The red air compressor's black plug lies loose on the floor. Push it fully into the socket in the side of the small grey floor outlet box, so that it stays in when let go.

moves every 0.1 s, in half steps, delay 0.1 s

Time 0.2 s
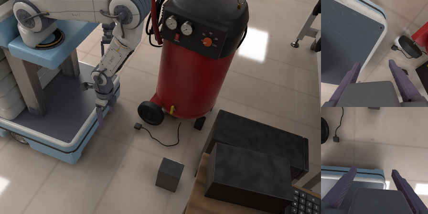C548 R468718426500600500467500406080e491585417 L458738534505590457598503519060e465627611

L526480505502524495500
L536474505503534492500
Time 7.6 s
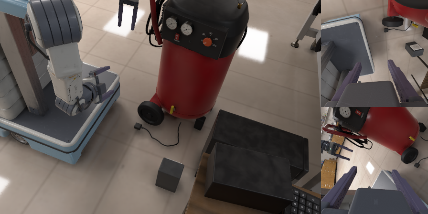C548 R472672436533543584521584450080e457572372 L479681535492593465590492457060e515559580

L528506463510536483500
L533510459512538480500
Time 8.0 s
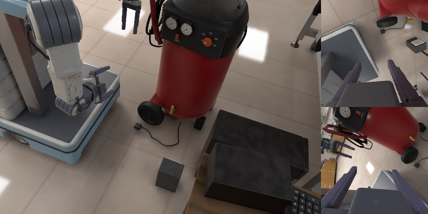C548 R472672436533543584521584450080e457572372 L483682529495596472579487440060e525560563

L532514455510538477500
L532514455510538477500
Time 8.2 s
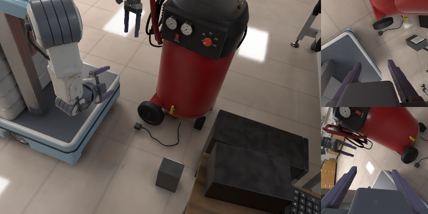C548 R472672437533543584521584450080e457572372 L486683525498597475571484431060e529561551

L528512457510538477500
L530510456511536474500
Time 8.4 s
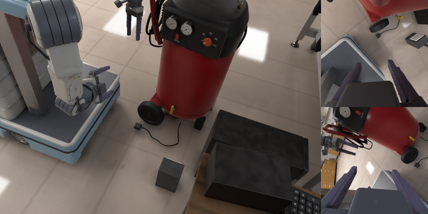C548 R472672436533543584521584450080e457572372 L489684521502598478561482423060e531563540

L527510455511536474500
L526510456511536474500
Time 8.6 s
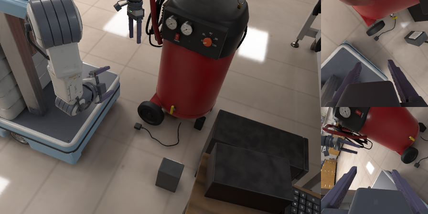C548 R472672436533543584521584450080e457572372 L492686517508598481549480415060e531565522

L526508456511536474500
L526506456511536472500
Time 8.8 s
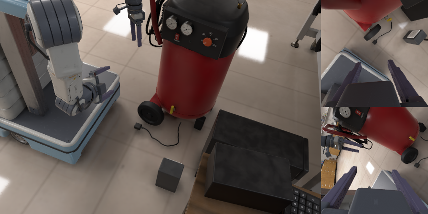C548 R472672436533543584521584450080e457572372 L494686513513598484538480410060e529566511

L524504456511536472500
L521504455511534472500
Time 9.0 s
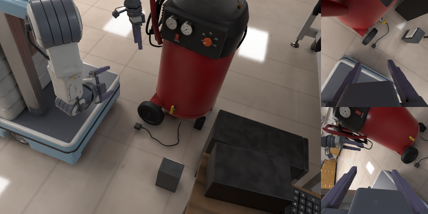C548 R472672436533543584521584450080e457572372 L496687510518597485529480406060e527567506

L521504455511534472500
L522504453511534472500
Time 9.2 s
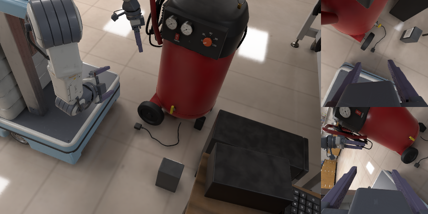C548 R472672436533543584521584450080e457572372 L497687506524596486517481403060e523568496

L522502453510534470500
L520502453510534470500
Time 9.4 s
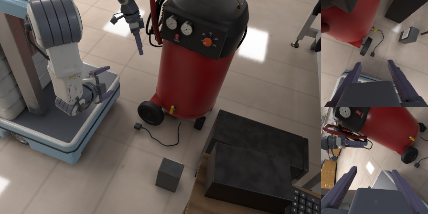C548 R472672436533543584521584450080e457572372 L500688501532594486503484401060e515571483

L520502451510534470500
L520502451510532470500
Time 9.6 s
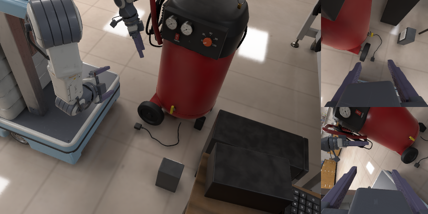C548 R472672436533543584521584450080e457572372 L501688498537592485495486401060e513572479

L518502454510530470500
L515502457509528473500
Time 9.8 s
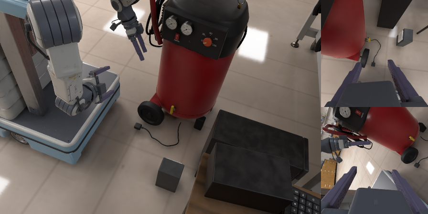C548 R472672436533543584521584450080e457572372 L503688494543589484484490402060e507573473

L513502463508526476500
L511502468507520480500
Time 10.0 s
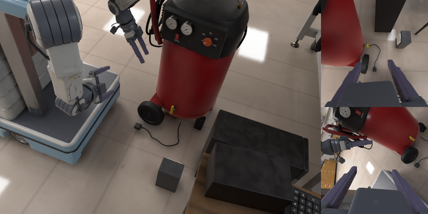C548 R472672436533543584521584450080e457572372 L504688490550585482473495404060e499576466

L507500480506514487500
hold
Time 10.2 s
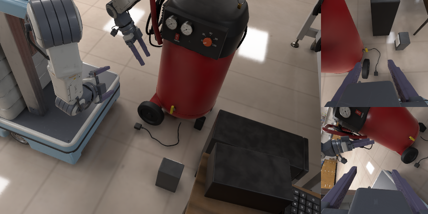C548 R472672436533543584521584450080e457572372 L505689487554582480467499406060e495577464

hold
hold
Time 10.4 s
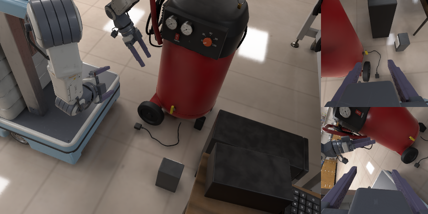C548 R472672436533543584521584450080e457572372 L506688486555581480465500406060e495577464

hold
R500502500 L500504500
R500508500e500510500 L500510500e500510500
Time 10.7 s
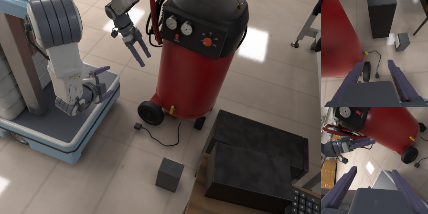C548 R472672436533543584521584450080e457572372 L506689486555581480465500406060e495577464

R500518500 L500518500
R501526502e500526500 L500526500e500526500
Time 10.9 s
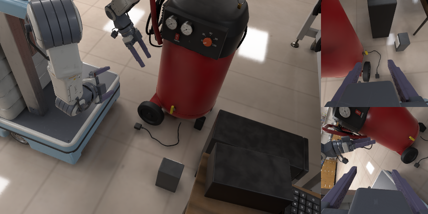C548 R472673436533543584521584450080e457574372 L506690486555581480465500406060e495579464

R500532500e500534500 L500532500e500532500
R500542500e500542500 L500542500e500542500
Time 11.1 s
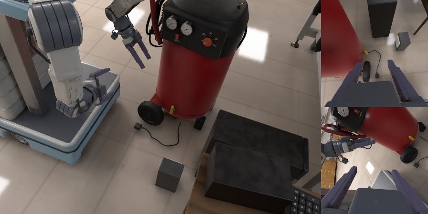C548 R472676437533542584521584450080e457576372 L506693486555581480465500406060e495581464

R500548500e500548500 L500548500e500548500
R500556500e500556500 L500556500e500556500
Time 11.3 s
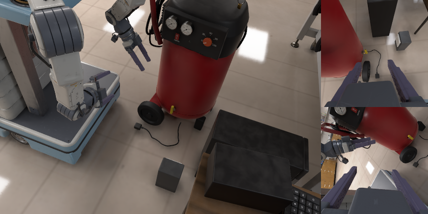C548 R472679436533543584521584450080e457578372 L506695486555581480465500406060e495583464

R500564500e500564500 L500564500e498564501
R500560500e500560500 L500558500e500560500
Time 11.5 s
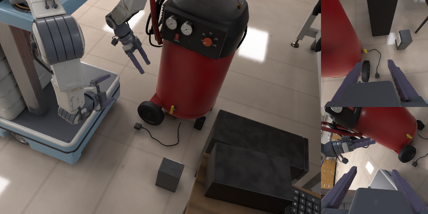C548 R472684437533543584521584450080e457583372 L506700486555581480465500406060e495587464

R500558500e500560500 L500558500e500558500
R500556500e500558500 L500556500e500556500
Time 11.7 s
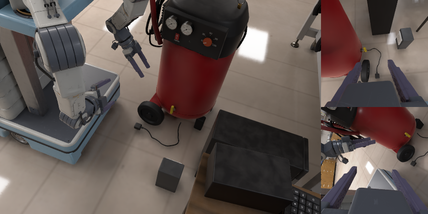C548 R472689437533542584521584450080e457588372 L506706486555581480465500406060e495593464

R500556500e500556500 L500556500e500556500
R500554500e500554500 L500554500e500554500
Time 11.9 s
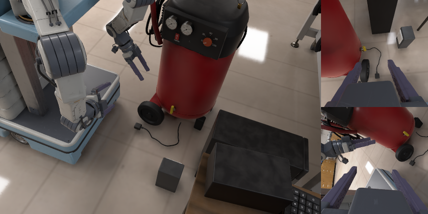C548 R472695437533542584521584450080e457595372 L506712486555581480465500406060e495600464

R500554500e500554500 L500554500e500554500
R500554500e500554500 L500554500e500554500
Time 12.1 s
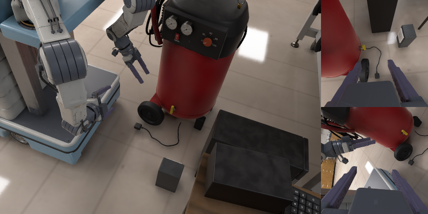C548 R472700436533542584521584450080e457600372 L506716486555581480465500406060e495605464

R500552500e500554500 L500552500e500554500
R500554500e500554500 L500554500e500554500
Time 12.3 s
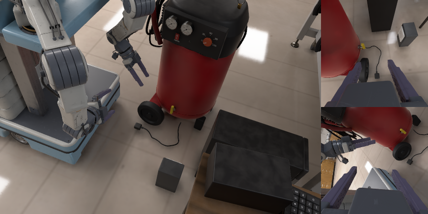C548 R472704436533542584521584450080e457605372 L506721486555581480465500406060e495609464

R500552500e500552500 L500552500e500552500
R500552500e500552500 L500552500e500552500
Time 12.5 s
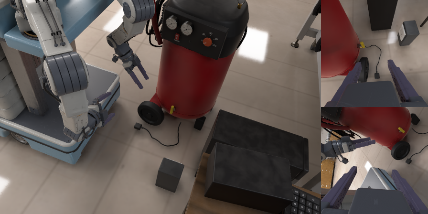C548 R472709436533542584521584450080e457609372 L506726486555581480465500406060e495614464

R500550500e500550500 L500550500e500550500
R500550500e500550500 L500550500e500550500
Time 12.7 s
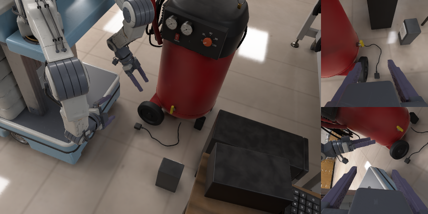C548 R472712436533543584521584450080e457611372 L506729486555581480465500406060e495616464

R500550500e500550500 L500550500e500550500
R500550500e500550500 L500550500e500550500
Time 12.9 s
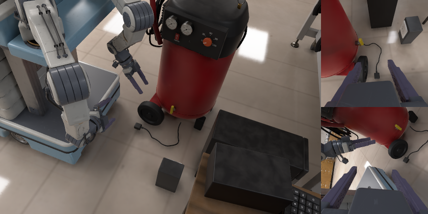C548 R472717436533543584521584450080e457618372 L506734486555581480465500406060e495622464

R500550500e500552500 L500550500e500552500
R500554500e500554500 L500554500e500554500
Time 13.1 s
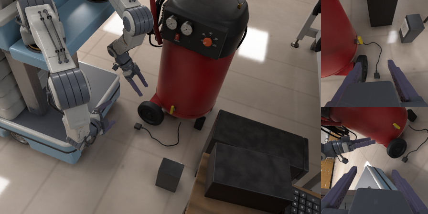C548 R472722436533542584521584450080e457622372 L506738486555581480465500406060e495627464

R500554500e500554500 L500554500e500554500
R500552500e500554500 L500552500e500554500
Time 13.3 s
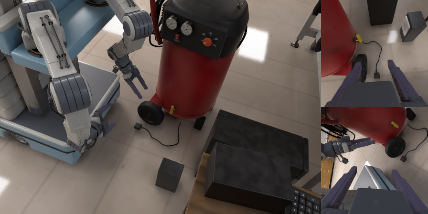C548 R472726436533542584521584450080e457627372 L506743486555581480465500406060e495632464

R500554500e500554500 L500554500e500554500
R500552500e500554500 L500552500e500554500
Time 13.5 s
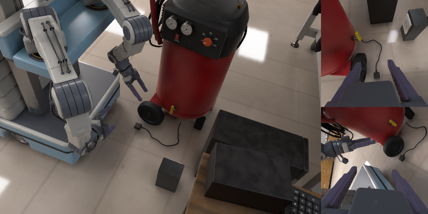C548 R472730436533542584521584450080e457629372 L506746486555581480465500406060e495634464

R500558500e500558500 L500558500e500558500
R500558500e500558500 L500558500e500558500
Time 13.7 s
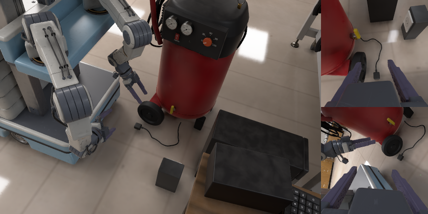C548 R472735436533542584521584450080e457636372 L506752486555581480465500406060e495641464

R500560500e500560500 L500558500e500560500
R500556500e500556500 L500556500e500556500
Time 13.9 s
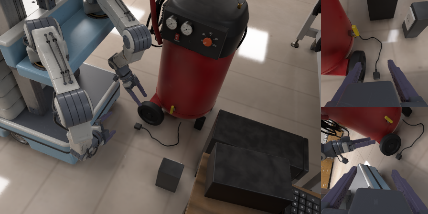C548 R472741436533543584521584450080e457641372 L506757486555581480465500406060e495646464

R500554500e500554500 L500554500e500556500
R500556500e500556500 L500556500e500556500
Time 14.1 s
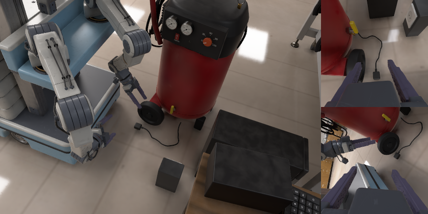C548 R472745436533542584521584450080e457646372 L506762486555581480465500406060e495650464

R500556500e500558500 L500556500e500558500
R500556500e500558500 L500556500e500558500
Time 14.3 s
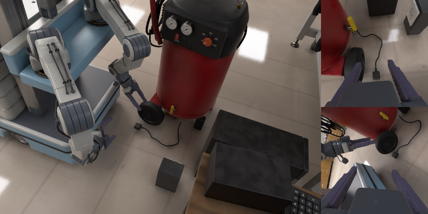C548 R472750436533543584521584450080e457651372 L506767486555581480465500406060e495655464

R500556500e500558500 L500556500e500558500
R500558500e500558500 L500558500e500560500
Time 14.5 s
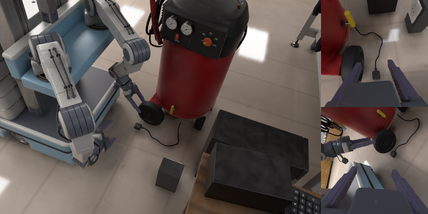C548 R472754436533542584521584450080e457653372 L506771486555581480465500406060e495658464

R500558500e500560500 L500558500e500560500
R500558500e500558500 L500558500e500558500
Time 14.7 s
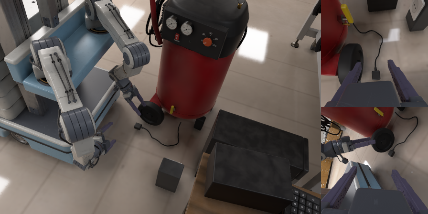C548 R472759436533542584521584450080e457658372 L506775486555581480465500406060e495663464

R500554500e500554500 L500554500e500554500
R500548500e500548500 L500548500e500548500
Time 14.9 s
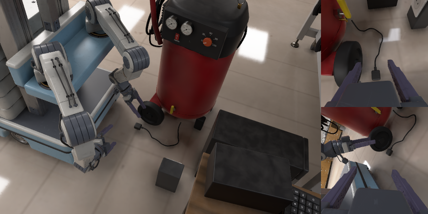C548 R472764436533542584521584450080e457663372 L506780486555581480465500406060e495668464

R500540500e500540500 L500540500e500542500
R500532500e500532500 L500532500e500534500
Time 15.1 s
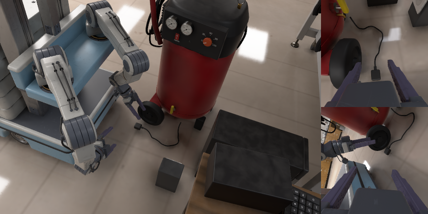C548 R472768436533542584521584450080e457669372 L506785486555581480465500406060e495674464

R500524500e500524500 L500524500e500526500
R500514500 L500514500
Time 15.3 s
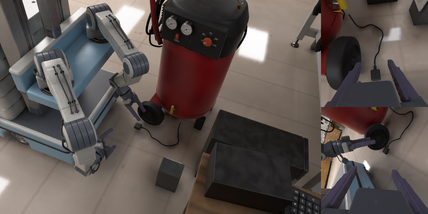C548 R472770436533543584521584450080e457670372 L506787486555581480465500406060e495675464

hold
hold
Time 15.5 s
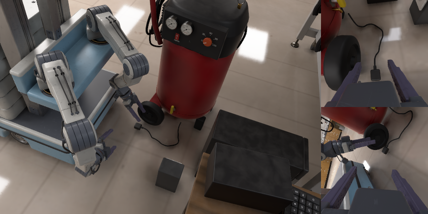C548 R472772436533543584521584450080e457672372 L506788486555581480465500406060e495677464

hold
R500504500e500506500 L498506501e500506500
R500516500e500516500 L500516500e500518500
R500534500e500534500 L500534500e500534500
